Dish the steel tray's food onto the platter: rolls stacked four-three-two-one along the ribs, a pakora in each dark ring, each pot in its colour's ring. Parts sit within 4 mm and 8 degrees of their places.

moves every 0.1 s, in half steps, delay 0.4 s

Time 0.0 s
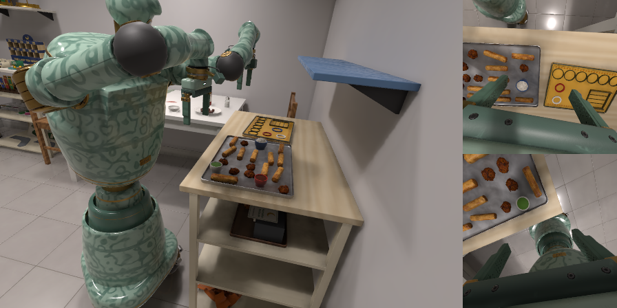C527 R478564432500600500463500407110e462510361 L519552522500600500538500593110e502523457

hold
R498500486500504500500
R495500465500510500500
R492498435500518500500 L498498499
R488498413500524500500
R484500398500530500500
R480500393499532502500
R477500391499532502500
R472498390499534502500
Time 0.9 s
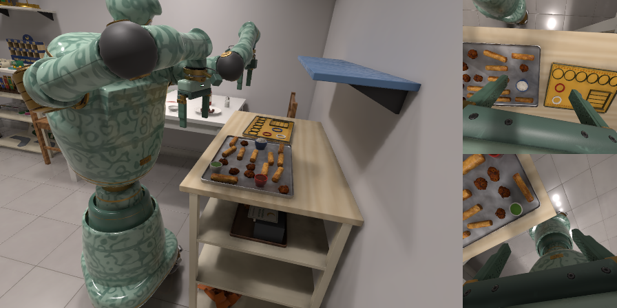C527 R476564417500600500450500414110e457511350 L519552522500600500538500593110e502523457

R468498392500534500500
R466498393498534499500
R462498395497532500500
R459498395499532502500
R455500397499534502500
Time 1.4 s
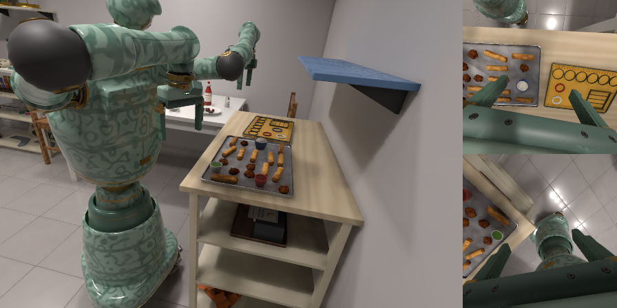C527 R470564392500600501429500430110e437514328 L519552522500600500538500593110e502523457

R452500398497534500500
R449498403497532500500
R450498408499530502500
R453498421499528502500
R460498432499524502500
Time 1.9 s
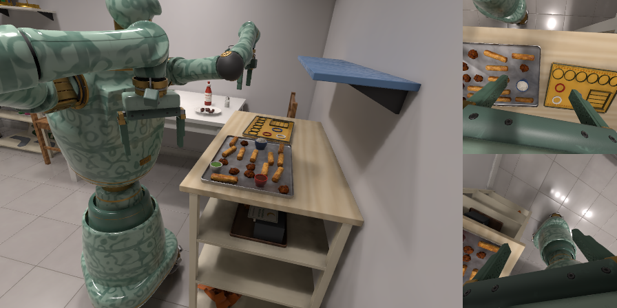C527 R460564365500600500411500454110e409519314 L519552522500600500538500593110e502523457

R470498452497516500500
R480500469497510500500
R489500485
hold
hold
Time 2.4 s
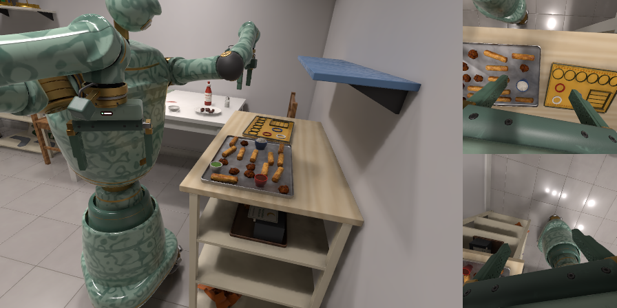C527 R448564346500600500403500476110e387526312 L519552522500600500538500593110e502523457

hold
R500498500 L498500503
L496498509502498501500
L492494519503492502500
L484490530505486503500
L476488544508482503500
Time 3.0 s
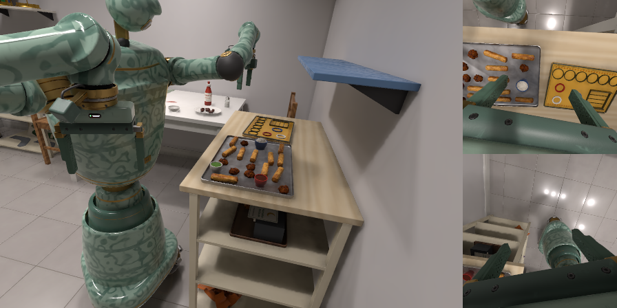C527 R447564344500600500403500477110e385527312 L519552523500600500537500593110e502523457

L468484556509478504500e526510540
L458480563511472508500e529510550
L449476569513466509500e530512558
L438470574516462512500e530510568
L426464577518456513500e532516576
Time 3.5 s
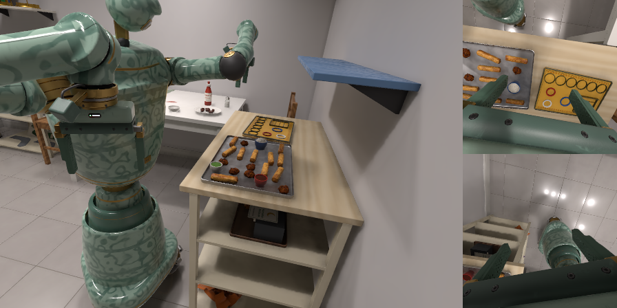C527 R447564344500600500403500477110e385527312 L513549533496600506523495597110e506524463

L414460577521452515500e529518584
L402454573522448518500e525518593
L392446563525444520500e519520601
L383440552527440521500e513524610
L377434536527434524500e505524618
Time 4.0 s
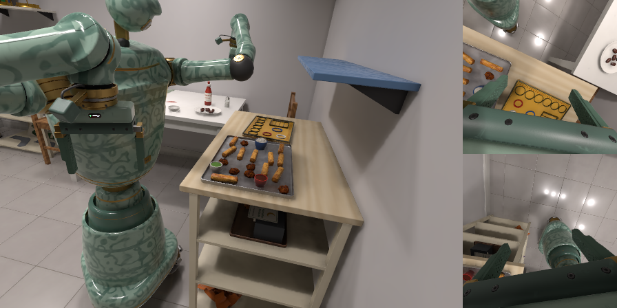C527 R447564344500600500403500477110e385527312 L495540552480597517486480597110e514527481

L377428519528432527500e494522623
L378422500529430528500e484522623
L382418480531426529500e473520625
L394418460531422529500e460520630
L409420441531422532500e447516627
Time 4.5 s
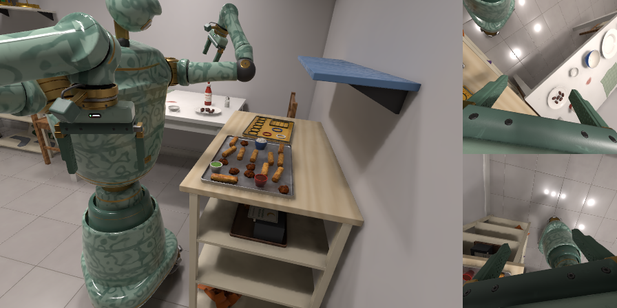C527 R447564344500600500403500477110e385527312 L468525562454587519448456573110e517532509

L425422425533420533500e436512622
L446426413533418533500e427508615
L468434407533416533500e413500610
L491446405531418532500e404496601
L510458406533418533500e397490591
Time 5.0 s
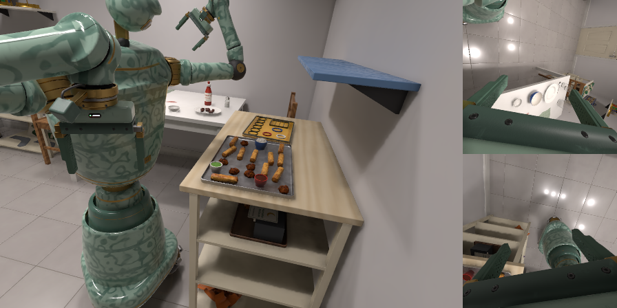C527 R447564345500600500403500477110e385527312 L442504550426568500433427512110e506535541

L528470412532420535500e394488577
L544480423531422532500e391484565
L555492436531424529500e389476554
L560502449531426529500e388470544
L564512464529428528500e391472533
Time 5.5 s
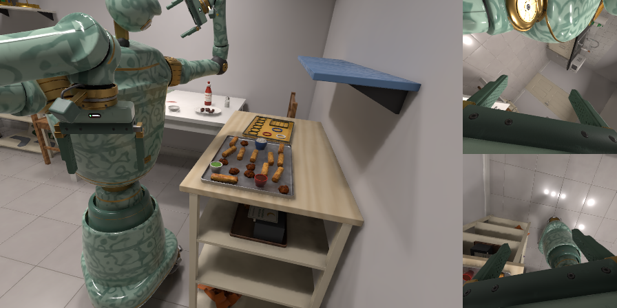C527 R447564344500600500403500477110e385527312 L443491524425549457478419446110e482534566

L563518480528432527500e393470523
L558524494526436526500e400468513
L554528504526440523500e406466505
L547530513522446521500e415470499
L539530520522450521500e426472494
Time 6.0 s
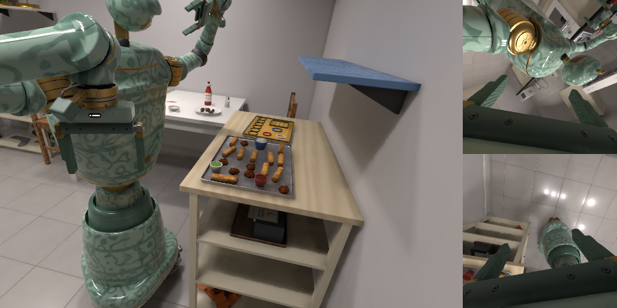C527 R447564344500600500403500477110e385527312 L457493514446548431532436431110e455527577

L533528523519456518500e433474492
L524526524516462516500e440474487
L517522524515468513500e448478488
L512518521512472511500e459482488
L509514519509478509500e468486490
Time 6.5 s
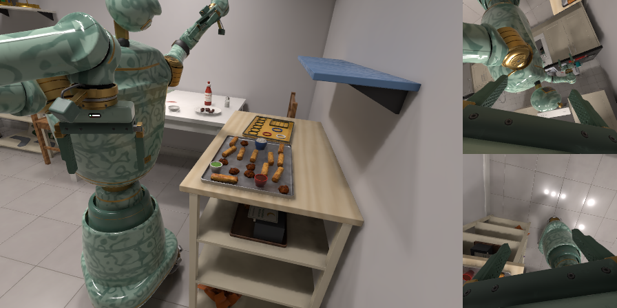C527 R447564345500600499403500477110e385527312 L470501519474555421576461448110e433519576

L505512513508484506500e479490492
L501506508505492503500e487492494
L500502503
hold
L500500500500500500500
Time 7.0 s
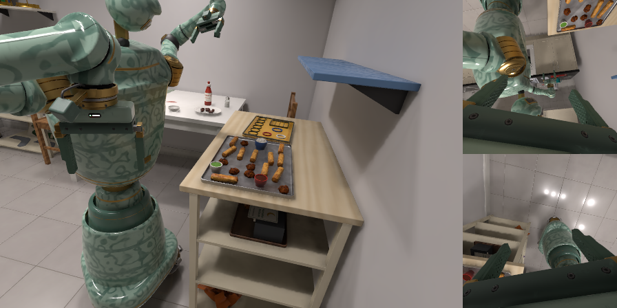C527 R447564345500600499403500477110e385527312 L472505523485560422588472461110e423515574

hold
hold
L503504502501500498500
L518522505505504496500
L540554509510508492500e534520514
L564590510515516489500e557534520
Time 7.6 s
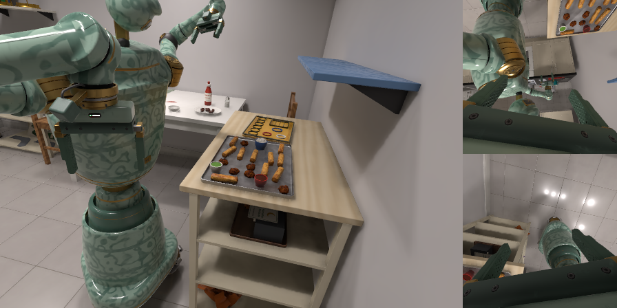C527 R447564344500600499403500477110e385527312 L472506524485561422588473462110e422514573

L583622507522526483500e578544521
L595648501531536477500e601552517
L600662490537546472500e611554509
L601666478541558466500e619550498
L598658469542568461500e624546484
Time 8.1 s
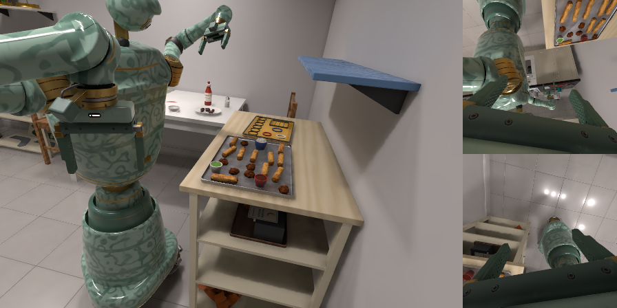C527 R447564345500600499403500477110e385527312 L487527526481572433579470446110e434521577

L593644458543574457500e624544473
L587620453540576457500
L575592453536572459500
L561570455531562466500
L546546462522548472500e559512468
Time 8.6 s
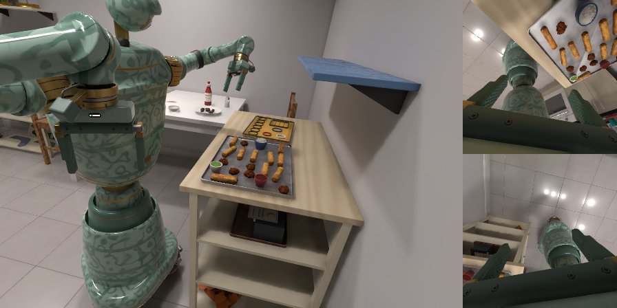C527 R447564345500600499403500477110e385527312 L510564519480593470533478408110e464533575

L530524475513532482500e534500480
L514508488507516490500
hold
hold
hold
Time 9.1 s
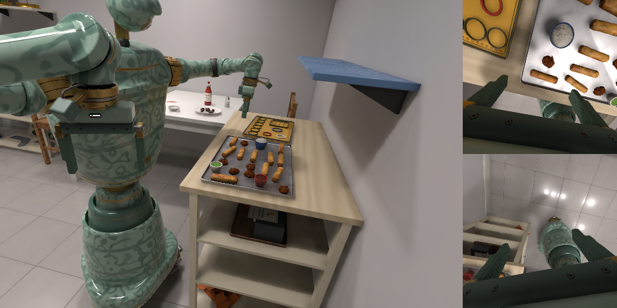C527 R447564344500600499403500477110e385527312 L525580509498600499481499402110e483538566

hold
hold
L497498500
hold
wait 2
B500501500
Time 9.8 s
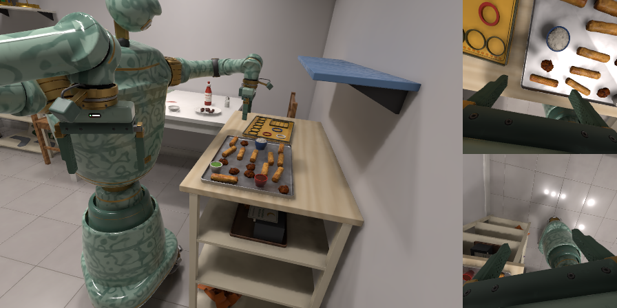C527 R447564344500600499403500477110e385527312 L525581508500600501479501402110e483538565

B498507497
B496516494
B493526489
B491535486
B490542483
B489547482
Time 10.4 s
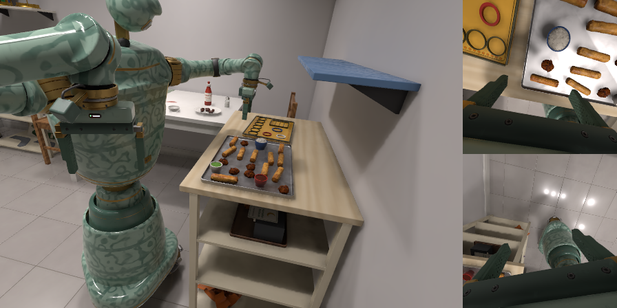C527 R447564348500600500402500478110e385527315 L526580511500600501478501402110e485538568

B488549481
B488550481
B489548481
B490543483
B491536486
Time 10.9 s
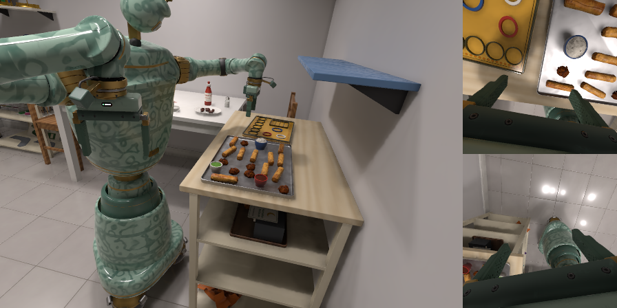C527 R444564368500600499401500484110e380527337 L533581526500600501472501404110e495538584

B493527489
B495518493
hold
hold
hold
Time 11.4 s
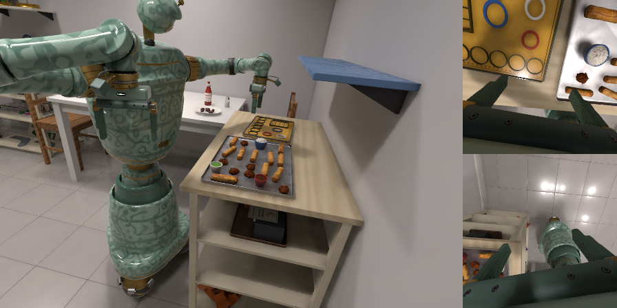C527 R442564385500600499401500489110e377527360 L540581538500600500467500406110e505538599

hold
hold
L492506487500502500500
L481512465500502500492
L468520441500504500500
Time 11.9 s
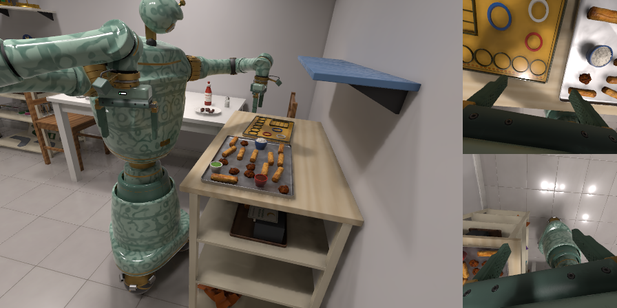C527 R442564386500600499401500490110e377527362 L540581539500600501467501406110e506538601

L460526425500506500500
L453532413500508500500
L451532409498508499500
L451532409498508499500
L451532409497508500500
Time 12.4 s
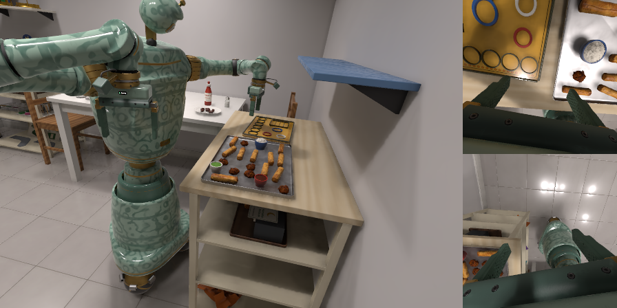C527 R442564386500600499401500490110e377527362 L535585528500600501464501407102e512540595

L450532411499510502500
L451532409500508500500
L453532411498508499500
L452534412497508500500
L453536413497508500500
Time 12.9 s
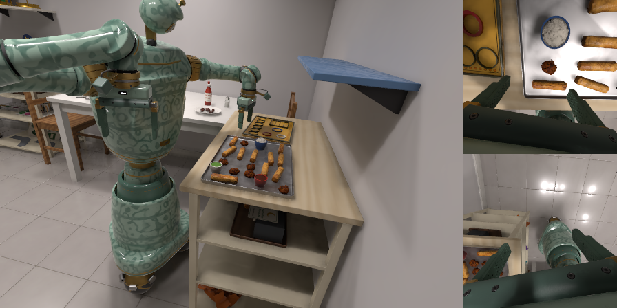C527 R442564386500600499401500490110e377527362 L522593504500600501457500410102e525547576

L457534418500508500500
L466530437
L476524458498504499500
L489514480
hold
